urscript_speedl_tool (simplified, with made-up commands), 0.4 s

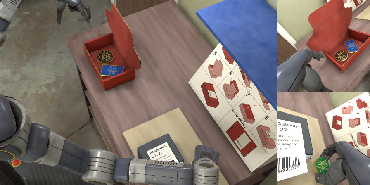R 197 1063 394, 4 100 -1, 24 0 97, 43, tips 15 17 124, 23 76 125, 6 75 126, -9 40 60, -21 40 54. L -262 971 967, 3 97 -25, -99 0 -12, 96, tips 15 12 123, 23 -106 124, 6 -106 125, -10 -40 66, -22 -39 59. Base. Camera 1878, 0 84 54, 100 0 0

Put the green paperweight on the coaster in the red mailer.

right: speedl(in_tool([0.000, 0.002, -0.023, 0.00, 0.00, 0.00]), a=5)
right: rq_move(181)
right: set_thumb([0.000, 0.000, 0.000])
right: set_index([0.000, 0.000, 0.000])
right: set_middle([0.000, 0.000, 0.000])
right: set_ring([0.000, 0.002, -0.003])
right: set_little([-0.001, 0.002, -0.006])
left: speedl(in_tool([0.000, 0.001, 0.000, 0.00, 0.00, 0.00]), a=5)
left: rq_move(0)
left: set_thumb([0.000, 0.000, 0.000])
left: set_index([0.000, 0.000, 0.000])
left: set_middle([0.000, 0.000, 0.000])
left: set_ring([0.000, 0.000, 0.000])
left: set_little([0.000, 0.000, 0.000])
set_base([0.000, 0.000, 0.000])
